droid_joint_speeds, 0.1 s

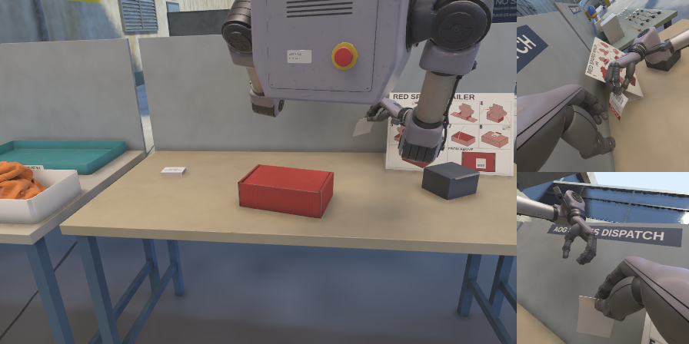R joints 25 -9 56 -89 53 93, 618 49 190, 31 77 -56, 50 37 79, 0, tips 15 40 124, 21 51 124, 5 54 125, -12 57 121, -29 50 109. L joints 42 13 79 -139 98 133, 600 180 262, -1 2 -100, -59 81 2, 31, tips 15 -24 125, 22 -69 125, 5 -70 125, -13 -70 122, -33 -71 109. Torso joints 505. Base. Camera -769 -251 520, 81 46 -37, 48 -88 -4

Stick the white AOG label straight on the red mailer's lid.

[-0.01, 0.00, 0.01, 0.00, 0.00, 0.00, 1.00, 0.000, 0.000, 0.000, 0.000, 0.000, 0.000, 0.000, 0.000, 0.000, 0.000, 0.000, 0.000, 0.000, 0.000, 0.000, 0.00, 0.00, 0.00, 0.00, 0.00, 0.00, 0.68, 0.000, 0.000, 0.000, 0.000, 0.000, 0.000, 0.000, 0.000, 0.000, 0.000, 0.000, 0.000, 0.000, 0.000, 0.000, 0.000, 0.000, 0.000, 0.00]
